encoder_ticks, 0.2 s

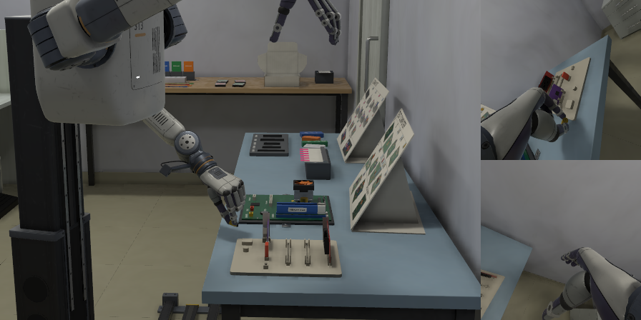R joints 112 18 -78 112 -101 102 -89, 452 17 1336, 0 0 -100, 100 0 0, 96, tips 15 -12 123, 21 106 124, 4 106 125, -13 107 122, -28 104 102. L joints -66 36 9 122 70 -7 -63, 210 315 856, 29 6 -95, -81 55 -21, 1, tips 14 -33 125, 16 -56 127, 7 -44 68, -10 -41 60, -22 -41 55. Torso joints 845. Base. Camera 749 -1410 1431, -28 93 -23, 96 29 0
3326,2255,1160,3321,905,3205,1037,96,15,-12,123,21,106,124,4,106,125,-13,107,122,-28,104,102,1292,2458,2150,3440,2842,1963,1335,1,14,-33,125,16,-56,127,7,-44,68,-10,-41,60,-22,-41,55,845,0,0,2048

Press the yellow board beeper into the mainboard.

3326,2254,1159,3320,904,3205,1037,96,15,-12,123,21,106,124,4,106,125,-13,107,122,-28,104,102,1295,2433,2231,3407,3134,1864,1159,0,14,-41,123,17,-49,124,7,-44,68,-10,-42,60,-21,-41,54,845,0,0,2048
